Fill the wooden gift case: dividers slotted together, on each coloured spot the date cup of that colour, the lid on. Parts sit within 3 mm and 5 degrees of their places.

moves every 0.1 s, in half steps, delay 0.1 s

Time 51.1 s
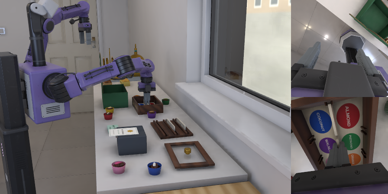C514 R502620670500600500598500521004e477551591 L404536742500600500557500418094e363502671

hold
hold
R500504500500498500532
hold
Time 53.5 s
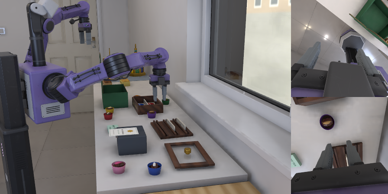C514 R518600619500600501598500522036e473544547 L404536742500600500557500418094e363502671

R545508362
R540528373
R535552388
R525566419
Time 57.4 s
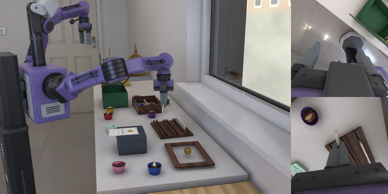C514 R523605610500600500599500484004e472547541 L404536741500600500557500418094e363502671

R474502598500552500500
R473502600500552500500
R474504602501552498500
R474502602503550499500
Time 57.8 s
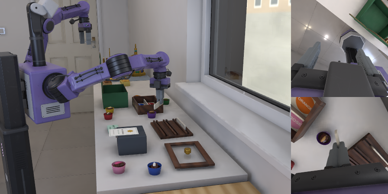C514 R519605623500600500592500461004e475545552 L404536742500600500557500418094e363502671

R473504604503550499500
R473504604502550501500
R473504604500552500500
R473502604500552500500
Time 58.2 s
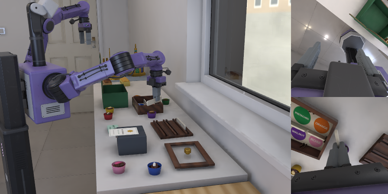C514 R515605639500600500578500437004e477544564 L404536742500600500557500418094e363502671

R473504604500552500500
R472504601501550498500
R472504601501550498500
R472504601501550498500
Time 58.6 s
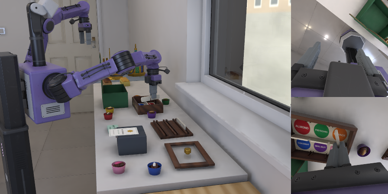C514 R510606657500600500554500416004e477545579 L404536742500600500557500418094e363502671

R474502602503550499500
R475502594502546501500
R480502579500538500500
R484502554500526500500
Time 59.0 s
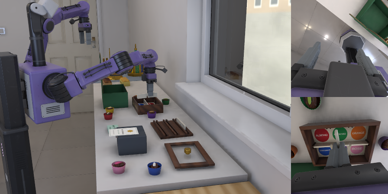C514 R506606673500600500530500405004e474547594 L404536742500600500557500418094e363502671

R491500531501516498500
hold
hold
hold
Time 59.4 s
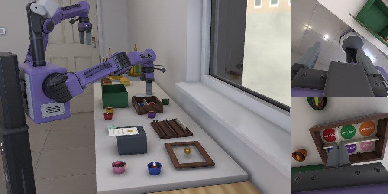C514 R505607678500600500521500402004e472548601 L404536742500600500557500418094e363502671

R500500500
hold
R501506498
R501518498
R501530498
R501538498
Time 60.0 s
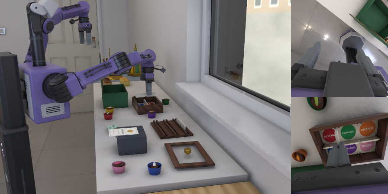C514 R505607678501600500521500402004e472549601 L404536742500600500557500418094e363502671

R500540500
R500542500
R500542500
R500542500
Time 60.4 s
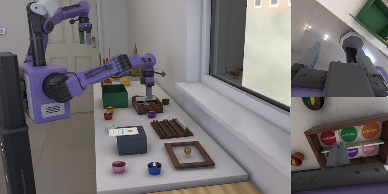C514 R505613678500600500521500402004e473551601 L404536742500600500557500418094e363502671

R501538498
R503536499500500500500
R503532499
R501530498
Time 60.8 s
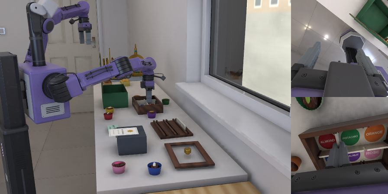C514 R505618678500600500521500402004e474554601 L404536742500600500557500418094e363502671

R500524500
hold
R500514500
R500506500
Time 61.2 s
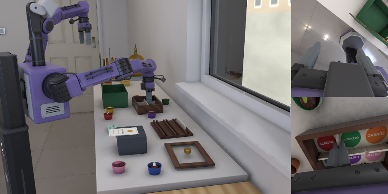C514 R505621678500600501521501402004e474555601 L403536741500600500557500418094e363502671

R500502500
hold
hold
hold
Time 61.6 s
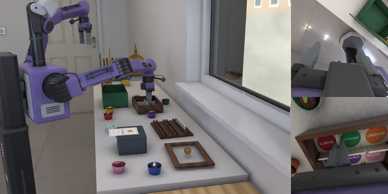C514 R505621678500600500521500402004e474555601 L404536742500600500557500418094e363502671

R500502500500500500532
hold
hold
hold
R500496500
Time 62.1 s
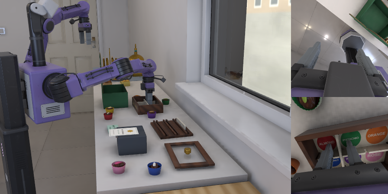C514 R505621678500600500521500402036e474555601 L404536742500600500557500418094e363502671

R500478500
R501458498
R496430489500498500500
R489416475500494500500
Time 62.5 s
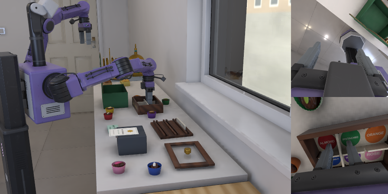C514 R505619678500600500521500402036e474554600 L404536742500600500557500418094e363502671

R480422456500482500500
R474442436500468500500
R474468412499458502500
R482486393499452502500
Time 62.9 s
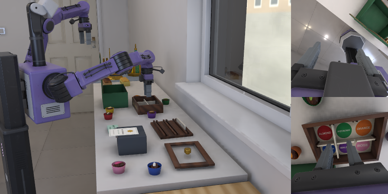C514 R503607673501600501528500404036e474546593 L404536742500600500557500418094e363502671

R498496387499450502500
R514500390499450502500
R529500397499450502500
R541500400498450499500
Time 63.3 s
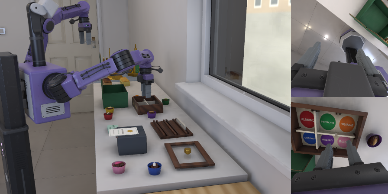C514 R501605656500600501552501415036e477543576 L404536741500600500557500418094e363502671

R550502398498450499500
R558500395498450499500
R564502393499450502500
R567500390499450502500
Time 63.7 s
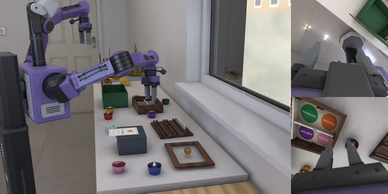C514 R509605641500600501573500432036e477543563 L404536742500600500557500418094e363502671

R569500391500450500500
R570500389500450500500
R569500391498450499500
R566502394498448499500
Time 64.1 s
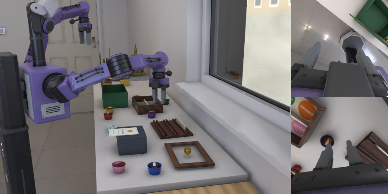C514 R519605623500600501589501454036e475545552 L404536742500600500557500418094e363502671

R562502401498448499500
R557504407500450500500
R553506416500450500500
R548510423500450500500
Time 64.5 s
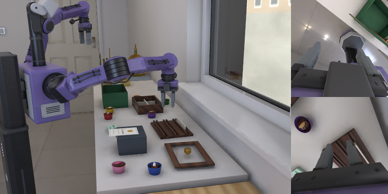C514 R530605607500600500598500480036e474547545 L404536742500600500557500418094e363502671

R549518421498450499500
R548526423498452499500
R540532437498458499500
R528532458500468500500
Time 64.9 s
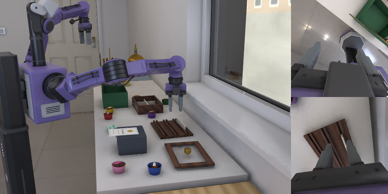C514 R537607595500600500600500507036e473549541 L404536742500600500557500418094e363502671

R514522478500480500500
hold
hold
hold
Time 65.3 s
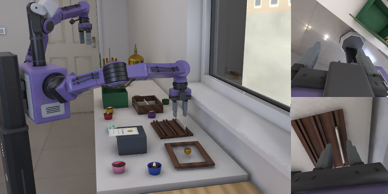C514 R541612590499600500598501521036e473550541 L404536742500600500557500418094e363502671

hold
R499514502
R497528501500498500500
R497540501
R498542499
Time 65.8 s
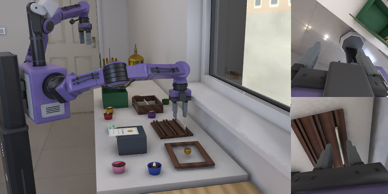C514 R541613590500600500598500521036e473551540 L404536742500600500557500418094e363502671

R500536500
R500526500
hold
hold
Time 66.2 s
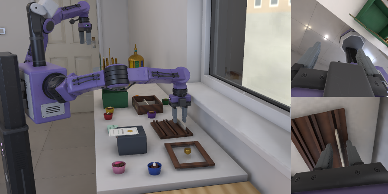C514 R541619590499600500598501522036e474553540 L404536741500600500557500418094e363502671

hold
hold
R500500500500500500464
hold
